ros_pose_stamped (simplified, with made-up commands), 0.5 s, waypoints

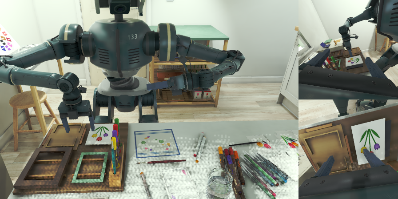R 320 -159 59, -5 5 -100, 0 100 5, 91. L 313 129 236, 0 -99 -15, -89 7 -45, 110. Base. Camera 1084 92 601, -88 4 -48, 4 100 0
right_pose: {position: {x: 0.3203, y: -0.1587, z: 0.0590}, orientation: {x: 0.002, y: -0.999, z: -0.023, w: 0.025}}
right_gripper: {position: 0.0914}
left_pose: {position: {x: 0.3131, y: 0.1286, z: 0.2358}, orientation: {x: 0.393, y: -0.647, z: 0.558, w: 0.340}}
left_gripper: {position: 0.1100}
base: {forward: 0.0000, left: 0.0000, turn_left: 0.000}

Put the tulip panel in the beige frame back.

right_pose: {position: {x: 0.3148, y: -0.1184, z: 0.0672}, orientation: {x: 0.002, y: -1.000, z: -0.008, w: 0.016}}
right_gripper: {position: 0.1100}
left_pose: {position: {x: 0.3131, y: 0.1285, z: 0.2359}, orientation: {x: 0.393, y: -0.647, z: 0.558, w: 0.340}}
base: {forward: -0.0001, left: 0.0000, turn_left: 0.000}
